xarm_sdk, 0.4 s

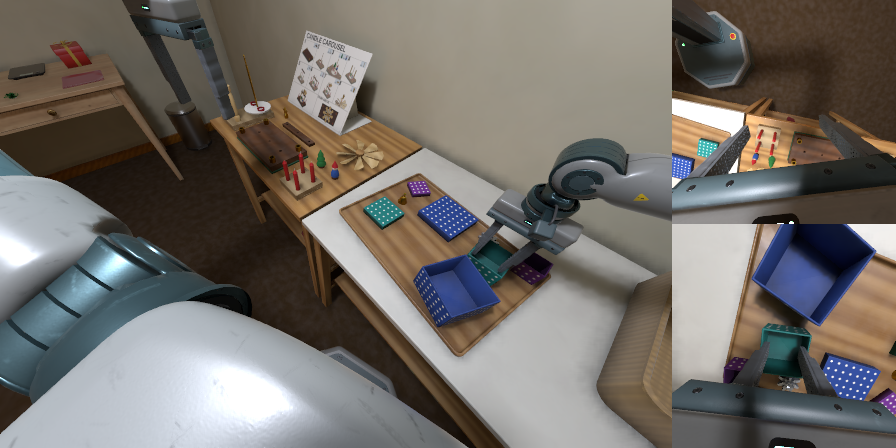R 533 -141 57, 0 0 -100, 31 95 0, 53. L 401 533 306, 0 0 -100, 0 100 0, 128. Base. Camera 119 40 526, 53 31 -79, 51 -86 0
right.set_servo_cartesian([532.7, -141.2, 56.8, -179.8, 0.2, 162.2])
right.set_gripper_position(355)
left.set_servo_cartesian([400.9, 532.7, 306.4, -179.9, -0.1, -180.0])
left.set_gripper_position(850)
base.move(0.0, 0.0, 0.0)

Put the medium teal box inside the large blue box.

right.set_servo_cartesian([533.3, -141.6, 68.0, -179.9, 0.2, 162.2])
right.set_gripper_position(378)
left.set_servo_cartesian([401.0, 532.7, 306.3, -180.0, -0.1, -180.0])
